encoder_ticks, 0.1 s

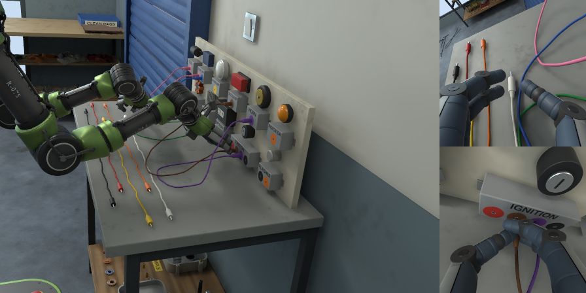R joints -16 20 91 20 -71 71, 724 -56 51, 78 -15 -61, 13 -91 39, 0, tips 0 -2 141, 12 -3 142, -12 14 148. L joints -11 1 113 -36 -84 142, 499 320 48, -5 82 -57, 89 -22 -40, 19, tips 0 19 145, 12 -17 146, -12 -18 146. Torso joints 547. Base. Camera 229 -1190 580, 35 85 -39, 93 -34 9
1871,2272,3083,2271,1242,2851,0,0,-2,141,12,-3,142,-12,14,148,1926,2064,3338,1644,1091,3662,19,0,19,145,12,-17,146,-12,-18,146,547,0,0,2048

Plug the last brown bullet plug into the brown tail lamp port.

1876,2287,3060,2275,1251,2843,0,0,24,121,12,-21,130,-12,-22,128,1926,2065,3336,1644,1091,3662,19,0,18,146,12,-17,146,-12,-17,146,547,0,0,2048
